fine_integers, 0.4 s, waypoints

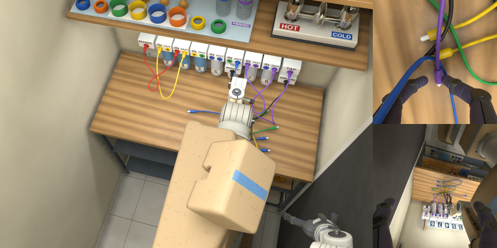R 297 37 536, -10 48 -87, -98 -21 0, 126, tips 0 -74 146, 0 74 147. L -5 620 31, 0 0 -100, -9 -100 0, 22, tips 0 19 146, 0 -19 147. Base. Camera 46 -233 1622, -16 41 -90, 97 24 -6
29706,3737,53620,-21511,17423,5554,12610,0,-7445,14609,0,7365,14673,-456,61994,3104,-31379,1450,54,2184,0,1943,14583,0,-1901,14653,0,0,0

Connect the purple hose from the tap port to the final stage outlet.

29705,3709,53618,-21513,17424,5551,12610,0,-7436,14613,0,7360,14675,-495,62134,1915,-31384,1587,69,2279,0,2055,14583,0,-1896,14682,1,-4,-1
